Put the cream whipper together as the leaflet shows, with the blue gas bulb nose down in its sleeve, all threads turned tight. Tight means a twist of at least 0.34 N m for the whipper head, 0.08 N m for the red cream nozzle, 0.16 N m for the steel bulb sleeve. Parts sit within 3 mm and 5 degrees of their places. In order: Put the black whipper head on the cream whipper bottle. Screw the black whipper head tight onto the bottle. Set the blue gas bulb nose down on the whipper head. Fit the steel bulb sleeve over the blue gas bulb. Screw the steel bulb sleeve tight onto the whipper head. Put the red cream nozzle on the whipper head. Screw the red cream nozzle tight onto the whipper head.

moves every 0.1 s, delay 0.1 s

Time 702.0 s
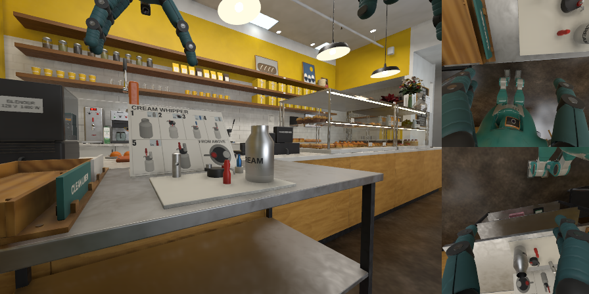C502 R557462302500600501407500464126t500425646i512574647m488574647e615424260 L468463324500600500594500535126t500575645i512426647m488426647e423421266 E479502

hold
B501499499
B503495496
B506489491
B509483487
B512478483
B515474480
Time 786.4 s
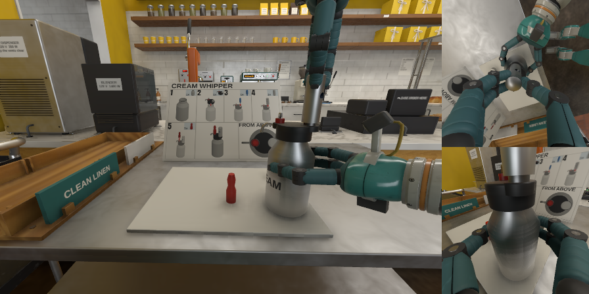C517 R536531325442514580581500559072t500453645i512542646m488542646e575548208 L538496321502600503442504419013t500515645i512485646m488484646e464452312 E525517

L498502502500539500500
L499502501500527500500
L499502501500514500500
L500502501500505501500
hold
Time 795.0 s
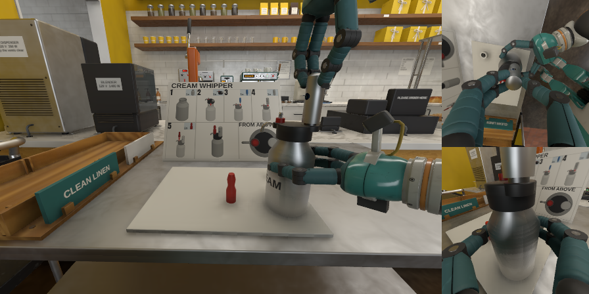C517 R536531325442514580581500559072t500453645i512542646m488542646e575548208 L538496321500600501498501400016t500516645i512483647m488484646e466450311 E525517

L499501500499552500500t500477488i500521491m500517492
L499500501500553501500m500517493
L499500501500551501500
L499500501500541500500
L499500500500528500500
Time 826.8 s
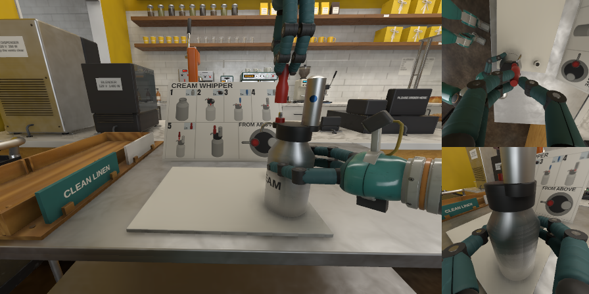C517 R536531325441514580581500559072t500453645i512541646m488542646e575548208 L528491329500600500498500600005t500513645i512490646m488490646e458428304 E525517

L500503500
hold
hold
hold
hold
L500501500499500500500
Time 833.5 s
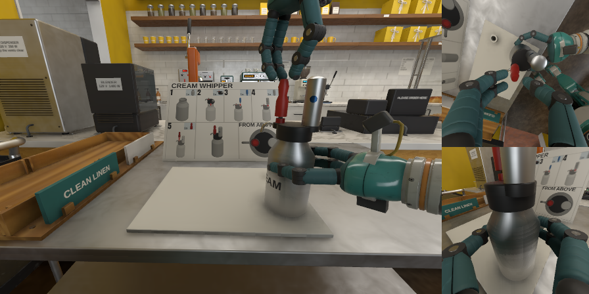C517 R536531325441514580581500559072t500453645i512541646m488542646e575548208 L528493328500600500545500410024t500521645i512480647m488480646e456441310 E525517

L501501500500447500500
L500500501500446499500
L500500501500446500500
L500500501500447500500e502491495
L500501501500447500500
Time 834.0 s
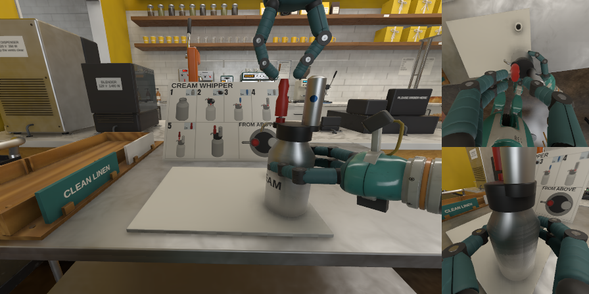C517 R536531325441514580581500559072t500453645i512541646m488542646e575548208 L528492328500600500599500488024t500521645i512480647m488480646e456436308 E525517

L500500500500447499500
L500501500500446500500
L500500501500446500500
L500501501500447500500e502490494
L499504500500447500500
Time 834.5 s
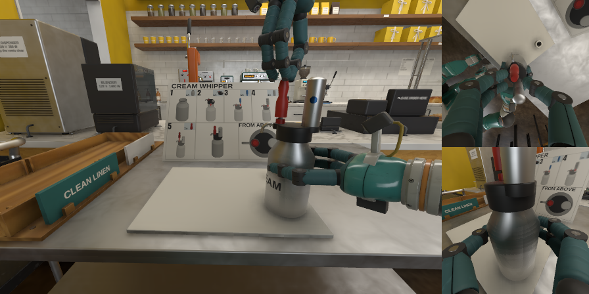C517 R536531325441514580581500559072t500453645i512541646m488542646e575548208 L528493329500600500565500576024t500521645i512480647m488480646e457433306 E525517

L499507500500449500500
L500508500500459500500
L500506500500472500500
L500504500500485500500
hold
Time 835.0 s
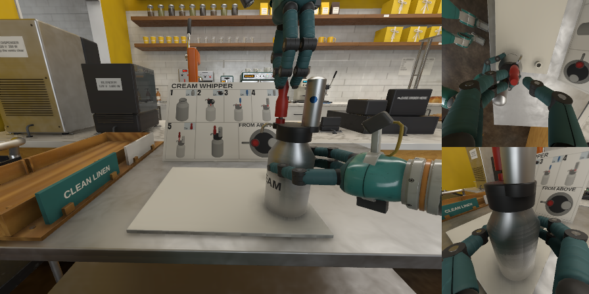C517 R536531325441514580581500559072t500453645i512541646m488542646e575548208 L528496329500600500497500600024t500521645i512480647m488480646e458430304 E525517

hold
L500500500500500500500
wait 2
Lt500496500i500505500m500504500
L500500500500499500500
Lt500496500i500505500m500504500
Lt500496500i500505500m500504500
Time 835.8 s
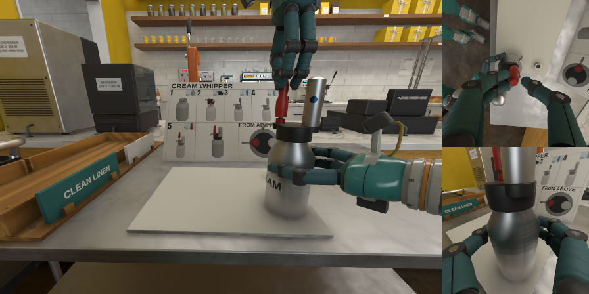C517 R536531325441514580581500559072t500453645i512541646m488542646e575548208 L528496329500600500494500600017t500518645i512484647m488483646e458430304 E525517

Lt500496500i500505500m500504500
Lt500496500i500505500m500504500
Lt500496500i500506499m500504500
Lt500498500i500501499m500504500
Lt500501500m500505500
L500500500500502500500t500497499i500504499m500502499
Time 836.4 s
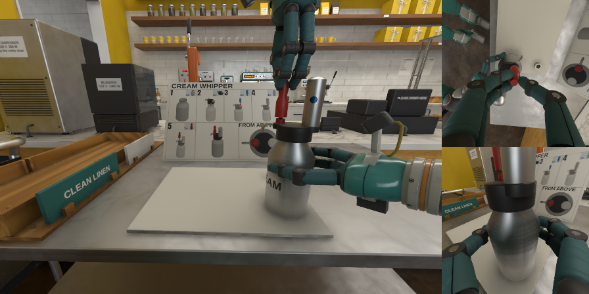C517 R536531325441514580581500559072t500453645i512541646m488542646e575548208 L528496329500600500494500600008t500513646i512488647m488488647e458430304 E525517

L500500500500511500500t500491496i500509497m500505497
L500500500500522500500t500487495i500510497m500507497
L500500500500536500500m500507497
L500500500500547500500
L500500500500552500500m500507497e499506504
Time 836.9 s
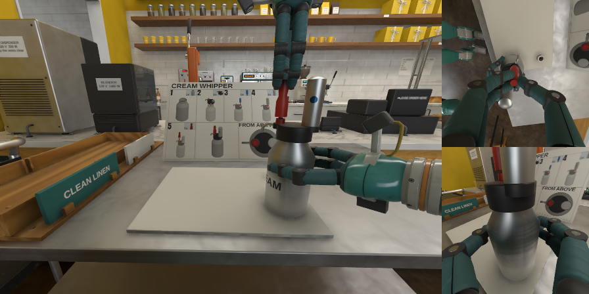C517 R536531325441514580581500559072t500453645i512541646m488542646e575548208 L528496329500600500535500594004t500512645i512491646m488489646e457431305 E525517

L501500499500553500500
L501500499500553500500
L500501499500554500500
L499501499500554500500
L499500499500554500500
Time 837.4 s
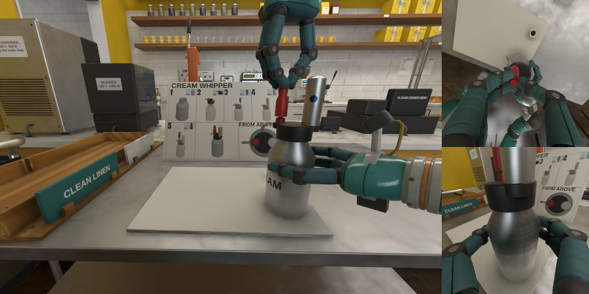C517 R536531325441514580581500559072t500453645i512541646m488542646e575548208 L529496328500600500597500523004t500512645i512491646m488489646e457435308 E525517

L499501499500553500500t500488495i500508497m500508497e498504502
L500501500500553500500t500486494i500510496m500510496
L500500499500554501500t500488495i500508497m500508497
L499501500500554501500t500490495i500507497m500507497
L499501500500554500500i500508497
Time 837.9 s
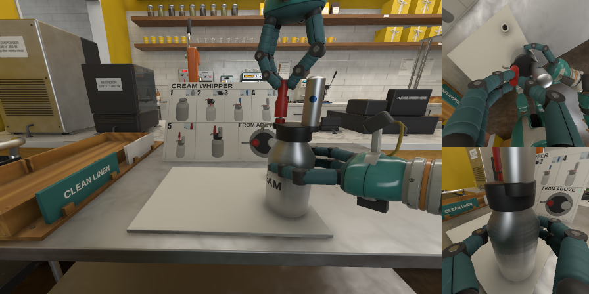C517 R536531325441514580581500559072t500453645i512541646m488542646e575548208 L529496328499600500572500431004t500511645i512491646m488490646e456439309 E525517

L499501500500553500500t500489495i500509496m500508497
L499501500500553500500t500487494i500510496m500509496
L499501501500554500500t500485493i500512495m500511495e499505502
L499500501500554500500t500487494i500510496m500509496
L499500501500553500500t500485493i500511495m500510496
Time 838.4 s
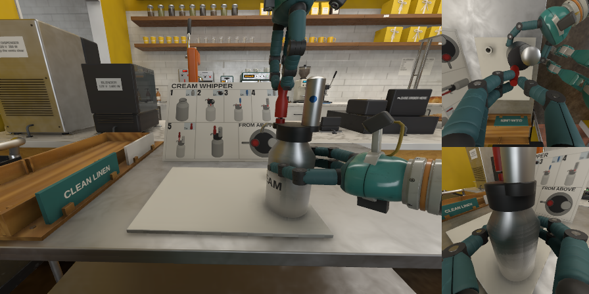C517 R536531325442514580581500559072t500453645i512542646m488542646e575548208 L528496328500600500482500402004t500511645i512491646m488490646e456443311 E525517

L499501501500553500500t500490496i500508497m500507498
L499501501500551501500
L500501501500542501500t500488495i500509496m500508497
L500501501500530500500t500487494i500510496m500509496
L500501501500515500500t500485493i500511495m500511495
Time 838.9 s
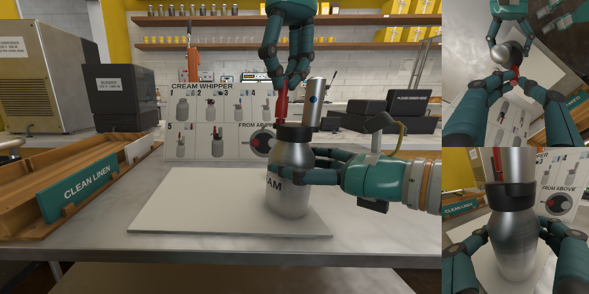C517 R536531325442514580581500559072t500453645i512542646m488542646e575548208 L528496328500600500413500450004t500512645i512491646m488490646e455447312 E525517

L500500501500505500500
hold
hold
Lt500487494i500509496m500508496
L500501500500499500500t500496497i500501498m500501498
Lt500506500i500492500m500493500
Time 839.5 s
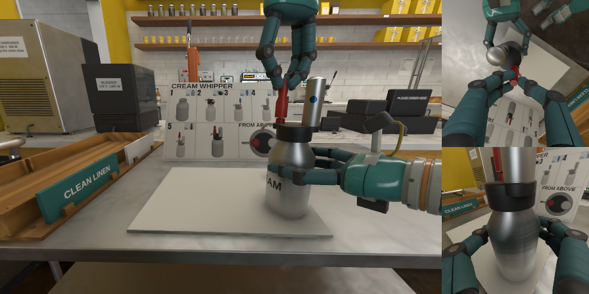C517 R536531325442514580581500559072t500453645i512542646m488542646e575548208 L528496328500600500409500458004t500511645i512491646m488490646e455447312 E525517

L500500500500498500500t500510501i500489501m500491501
L500497501500490500500t500510501i500488501m500490501
L500495500500480500500i500492501m500494501e501493498
L501493499500466500500t500502500i500497500e501489496
L501492499500454500500
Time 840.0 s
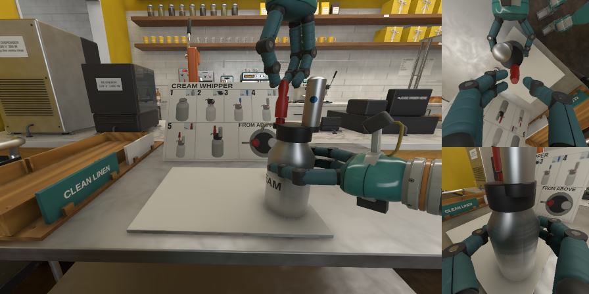C517 R536531325441514580581500559072t500453645i512541646m488542646e575548208 L528495328500600500421500439025t500522645i512479647m488480646e455446312 E525517

L501494500500448500500i500501500
L500499500500446500500
L500500500500446500500
L501499500500446500500
L501500500500446499500e500491497
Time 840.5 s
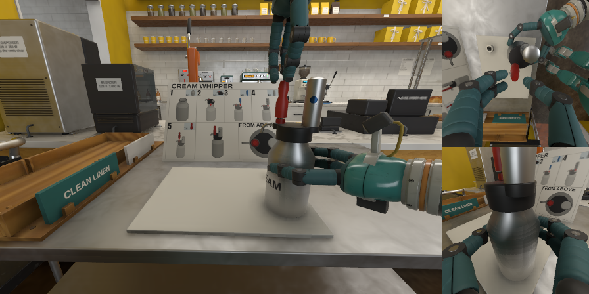C517 R536531325441514580581500559072t500453645i512541646m488542646e575548208 L528493328499600500505500400025t500522645i512480647m488480647e456442310 E525517

L501500500500447499500
L500500500500447500500
L500500501500446500500
L501500501500446500500
L500500501500446500500e502490495
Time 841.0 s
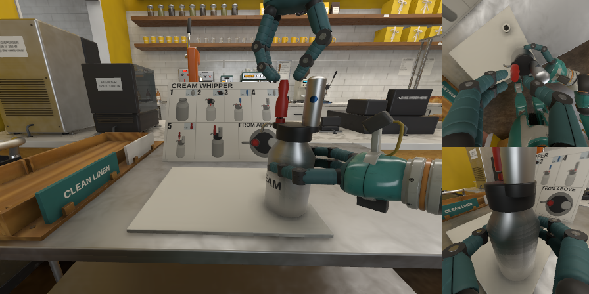C517 R536531325441514580581500559072t500453645i512541646m488542646e575548208 L528493328500600500586500449025t500522645i512480647m488480647e456438309 E525517

L500500500500446500500
L500499500501446500500
L500501500500446500500
L500500501500447500500
L500500501500447500500
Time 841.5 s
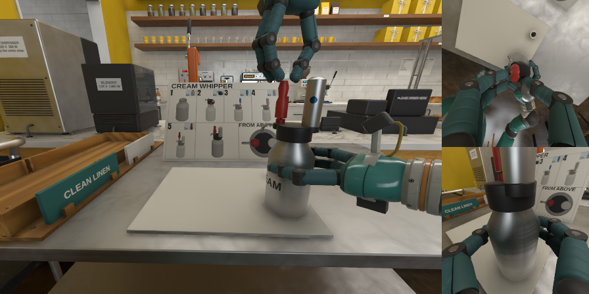C517 R536531325441514580581500559072t500453645i512541646m488542646e575548208 L528493328500600500589500545025t500522645i512480647m488480647e457434307 E525517

L500501500500446500500e501490494
L499504500500446499500
L499507500500449500500
L499508501500459500500
L500507500500472500500
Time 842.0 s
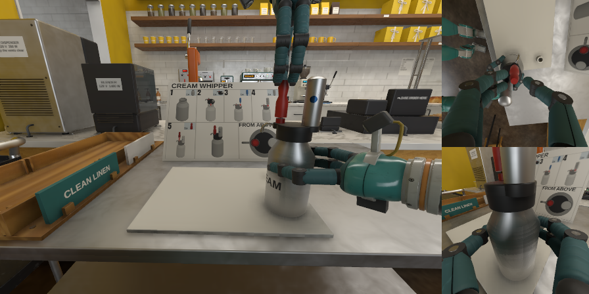C517 R536531325441514580581500559072t500453645i512541646m488542646e575548208 L528495328500600500515500599025t500522645i512480647m488480647e458430304 E525517

L500504500500485500500
L500501500500495500500
L500500500
hold
L500500500500500500500t500496500i500504500m500504500
Lt500495500i500505500m500505500
L500500500500499500500i500505500m500505500
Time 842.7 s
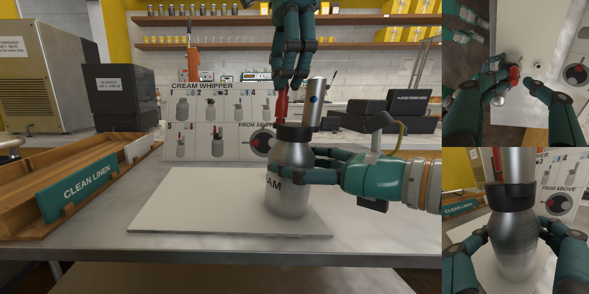C517 R536531325441514580581500559072t500453645i512541646m488542646e575548208 L528496329500600500495500600024t500521645i512480647m488480647e458429304 E525517

Lt500495500i500505500m500505500
Lt500495500i500505500m500505500
Lt500495500i500505500m500505500
Lt500495500i500505500m500505500
Lt500501500i500505500m500501500
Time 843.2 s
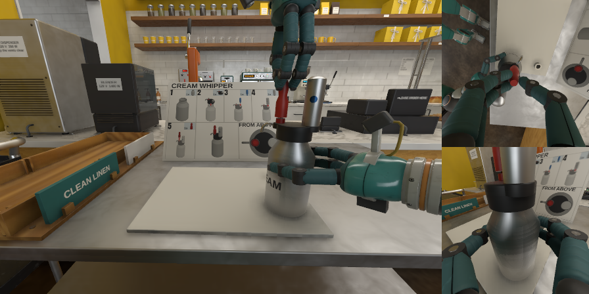C517 R536531325441514580581500559072t500453645i512541646m488542646e575548208 L528496329500600500494500600009t500514646i512488647m488487647e458429304 E525517

Lt500495498i500504498m500505498
Lt500488495i500508496m500509496
L500501500500502500500t500485493i500509495m500511495
L500500500500511500500t500489495i500507497m500508496
L501500500500522500500t500489495m500509496
L501500500500536500500
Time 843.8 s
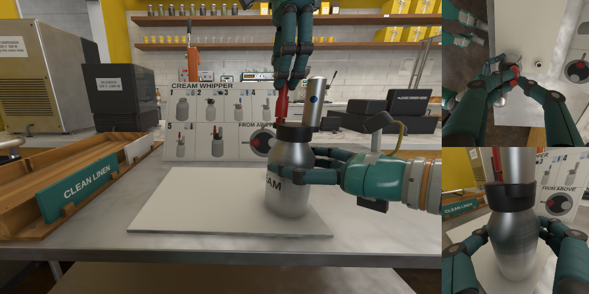C517 R536531325441514580581500559072t500453645i512541646m488542646e575548208 L528496329500600500505500600004t500512645i512491646m488489646e458430304 E525517

L501500499500547500500t500488495i500507498e499505503
L501500499500552500500m500510497
L501500499500553500500i500508497
L500501499500554500500m500510496
L500501499500553500500t500487494
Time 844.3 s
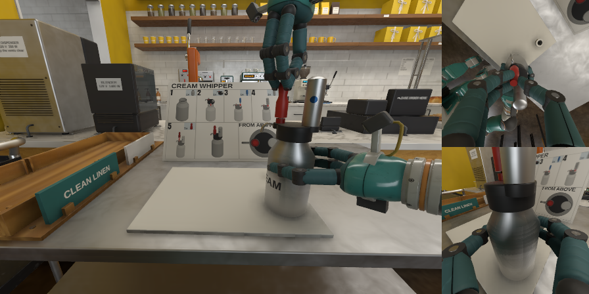C517 R536531325441514580581500559072t500453645i512541646m488542646e575548208 L529497328500600500581500559004t500512645i512491646m488489647e457434306 E525517

L500501499500554501500t500485493i500509496m500511495
L500501499500554500500i500510496m500512495e499506503
L499501499500553500500
L499501500500554500500
L499501500500554500500
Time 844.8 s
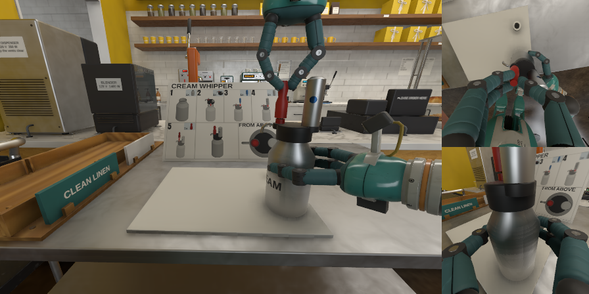C517 R536531325441514580581500559072t500453645i512541646m488542646e575548208 L529497328500600500594500465004t500511645i512491646m488490646e456438309 E525517

L499501500500554500500
L499501500500554500500
L499501500500553500500e499504502
L499501500500553500500
L499501501500554500500
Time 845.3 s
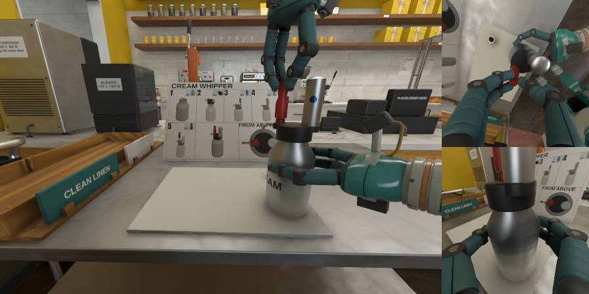C517 R536531325442514580581500559072t500453645i512541646m488542646e575548208 L528497328500600500522500402004t500511645i512491646m488490646e456442311 E525517

L499501501500554501500
L499501501500554501500
L499501501500553500500
L499501501500551500500
L500501501500541500500e499502501
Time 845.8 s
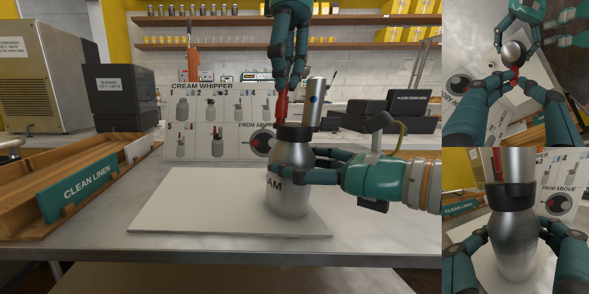C517 R536531325442514580581500559072t500453645i512541646m488542646e575548208 L528497328500600500430500428004t500511645i512491646m488490646e455446312 E525517

L500501501500529500500
L500501501500516500500
hold
hold
hold
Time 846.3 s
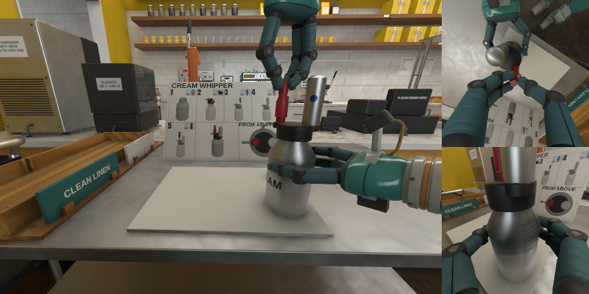C517 R536531325442514580581500559072t500453645i512541646m488542646e575548208 L528496328500600500409500458004t500512645i512491646m488490646e455446312 E525517

Lt500488494i500507497m500509496
L500501501500499500500t500496498i500502499m500503499
Lt500501500i500499500m500499500
L500500501500497500500t500502500i500498500m500498500
L500498500500489500500t500503500i500497500m500497500
L500495500500479500500t500504500i500495500m500496500
L501492500500466500500t500508500i500490500m500491500
L501491500500454500500t500506500i500491500m500493500
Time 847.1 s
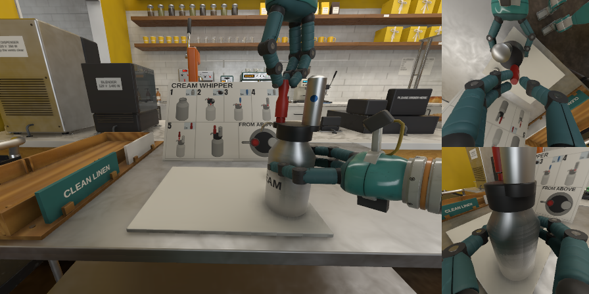C517 R536531325441514580581500559072t500453645i512541646m488542646e575548208 L528495328500600500421500439012t500516645i512487646m488486647e455445312 E525517

L501494499500448500500i500494501
L500498499500446500500e500490496
L501500500500446500500
L501500500500446499500
L501501500500447500500
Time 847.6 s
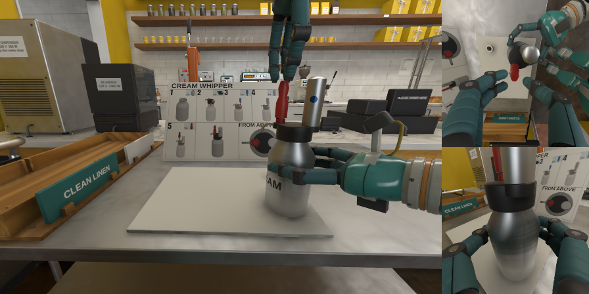C517 R536531325441514580581500559072t500453645i512541646m488542646e575548208 L528493328500600500505500400024t500521645i512479647m488480647e456441310 E525517

L500499501500447500500
L501500500500446500500e501491496
L500501501501446500500
L500500500501446500500
L500500501500446499500
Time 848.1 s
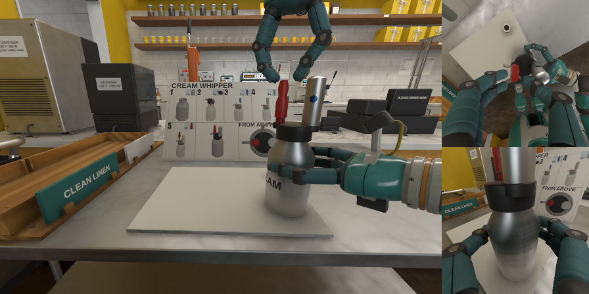C517 R536531325441514580581500559072t500453645i512541646m488542646e575548208 L528493328499600500586501450024t500521645i512479647m488480647e456437309 E525517

L500500501500447499500
L500500501500446500500e502491495
L500500500500446500500
L500499500500447500500
L500501500500447500500
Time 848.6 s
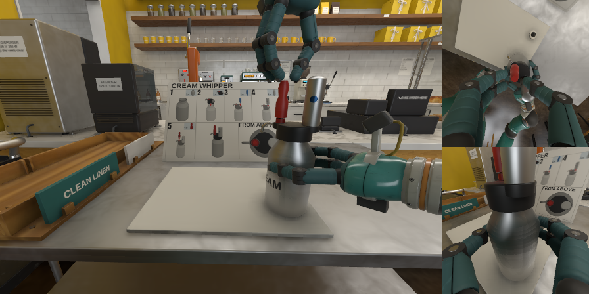C517 R536531325441514580581500559072t500453645i512541646m488542646e575548208 L528493328500600500589500545024t500521645i512479647m488480647e457433307 E525517

L500501501500447500500
L500504501500446499500e502490494
L499507500500449499500
L499508500500459500500
L500507500500471500500
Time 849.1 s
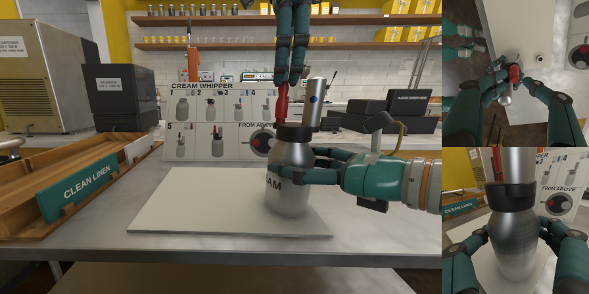C517 R536531325441514580581500559072t500453645i512541646m488542646e575548208 L528495328500600500515500599024t500521645i512479647m488480647e458429304 E525517

L500504500500485500500
L500502500500495500500
hold
hold
L500500500500500500500t500496500i500505500m500504500
L500500500500499500500i500506500m500505500
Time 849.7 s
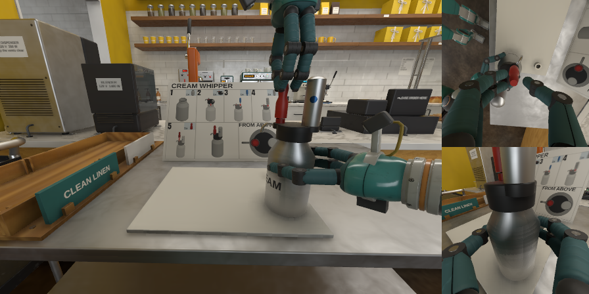C517 R536531325441514580581500559072t500453645i512541646m488542646e575548208 L528497329500600500495500600024t500521645i512480647m488480647e458429304 E525517

Lt500496500m500505500
Lt500495500i500506500m500505500
Li500506500m500505500
Lt500496500i500506500m500505500
Lt500496500i500501499m500505500
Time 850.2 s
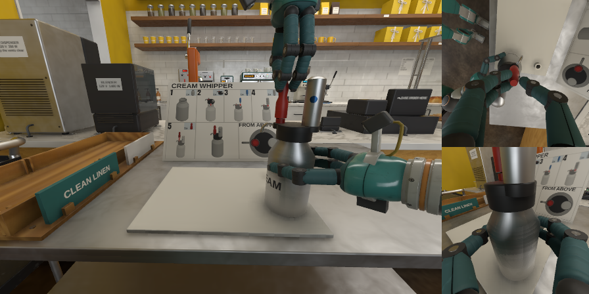C517 R536531325441514580581500559072t500453645i512541646m488542646e575548208 L528497329500600500494500600010t500514645i512487647m488487647e458429304 E525517

L500500500t500501500m500503500
Lt500495498i500506497m500504498
L499500500500502500500t500490495i500511496m500508496
L500500500500511500500t500489495
L500500500500522500500
L500500500500536500500t500490496i500507498m500507497
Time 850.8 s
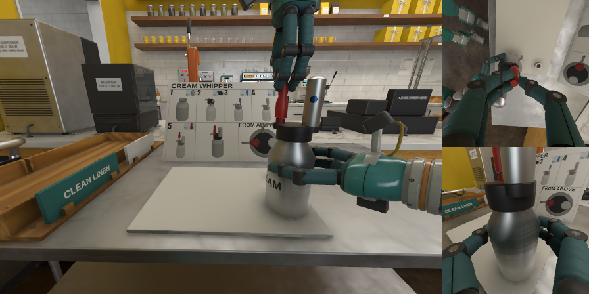C517 R536531325441514580581500559072t500453645i512541646m488542646e575548208 L528497328500600500501500600005t500513645i512490646m488489646e458429304 E525517

L500500500500547500500
L500500500500552501500
L501500500500553501500
L500500499500554500500e499505503
L500500499500554500500
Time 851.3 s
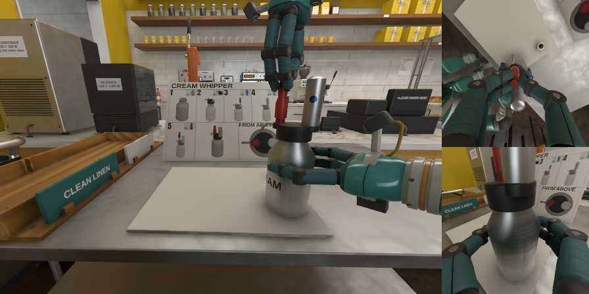C517 R536531325441514580581500559072t500453645i512541646m488542646e575548208 L528497328500600500574500567005t500512645i512490646m488490646e457434307 E525517

L500500499500554500500
L500500499500554500500
L499500500500553500500
L499500500500553500500
L499500499500553500500
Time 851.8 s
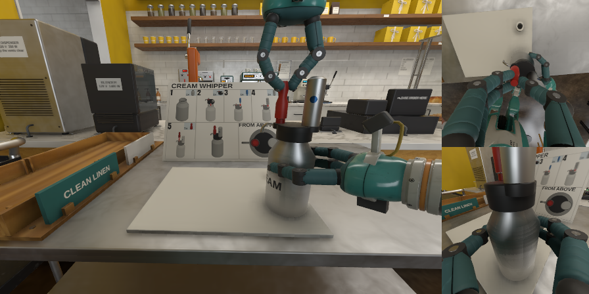C517 R536531325441514580581500559072t500453645i512541646m488542646e575548208 L528497328500600500597500474005t500513645i512491646m488490646e456438309 E525517

L499500499500554501500e499505502
L499500500500554501500
L500500500500554500500
L499500500500554500500
L499500500500554500500
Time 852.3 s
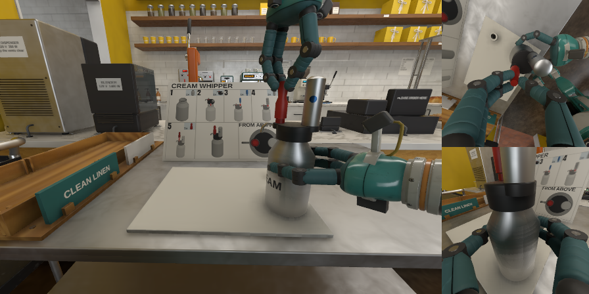C517 R536531325441514580581500559072t500453645i512541646m488542646e575548208 L528497328500600500531500405005t500512645i512490646m488490646e456442311 E525517

L499500500500553500500e500504502
L499501501500554500500
L499500501500554501500
L499500501500551501500
L500500500500541500500t500488495i500508497m500507497
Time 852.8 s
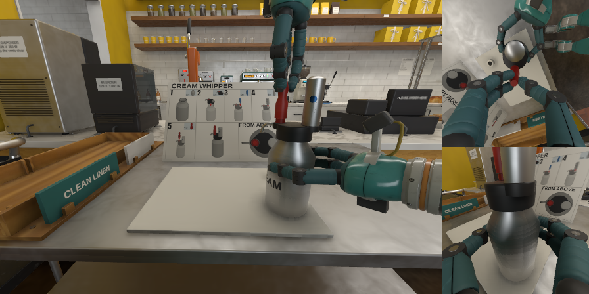C517 R536531325442514580581500559072t500453645i512541646m488542646e575548208 L528497328500600500437500422005t500512645i512490646m488490646e455445312 E525517

L500500500500530500500t500490496i500507498m500506498
L500500500500516500500
hold
hold
Lt500492497i500505498m500505498
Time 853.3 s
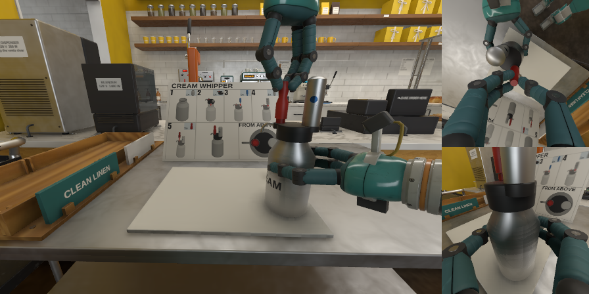C517 R536531325442514580581500559072t500453645i512541646m488542646e575548208 L528497328500600500409500458005t500512645i512490647m488490646e455447313 E525517

L500501501500499501500t500497499i500502499m500502499
Lt500501500i500499500m500499500
L500500500500498500500t500502500i500498500m500498500
L500498500500491500500t500503500i500496500m500496500
L500495500500481500500t500504500i500495500m500495500
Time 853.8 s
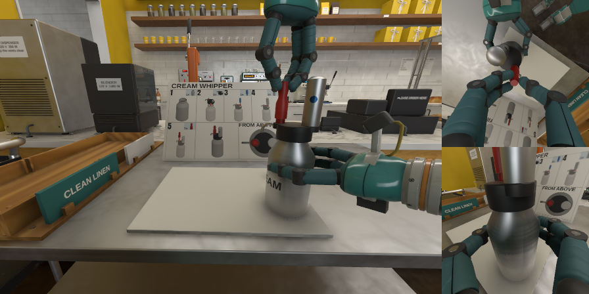C517 R536531325441514580581500559072t500453645i512541646m488542646e575548208 L528497328500600500411500455008t500514645i512489647m488489646e455447312 E525517

L500492500500467500500t500507500i500490500m500492500e500489496
L500492500500455499500t500505500i500492500
L501494499500449499500i500495500
L501498499500448500500
L501499500500448500500
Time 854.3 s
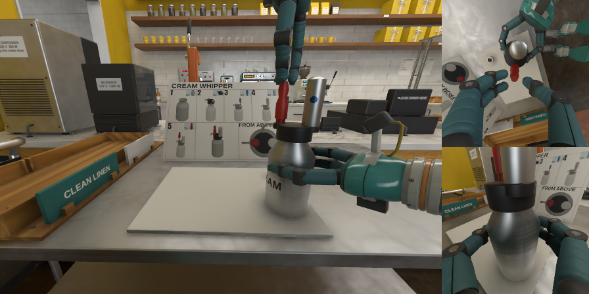C517 R536531325441514580581500559072t500453645i512541646m488542646e575548208 L528494328500600500463500407023t500521645i512480647m488481646e455443311 E525517

L501500500500448500500
L500500500500447500500e502492497
L501500500500448500500
L501499500500448499500
L500500501500448499500
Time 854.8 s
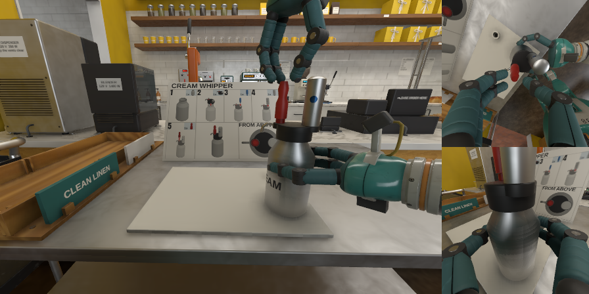C517 R536531325441514580581500559072t500453645i512541646m488542646e575548208 L528494328500600500555500417024t500521645i512480647m488480646e456439310 E525517

L500500501500447500500e501491496
L501501500500448500500
L501504500500448500500
L500507501500450500500
L499508501500460500500
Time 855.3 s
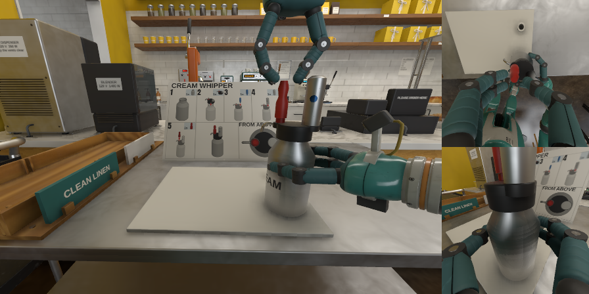C517 R536531325441514580581500559072t500453645i512541646m488542646e575548208 L529494328500600500600500498024t500521645i512480647m488480646e457436308 E525517

L500507500500472500500
L500504500500486500500
hold
hold
L500500501500499500500t500496500i500504500m500503500
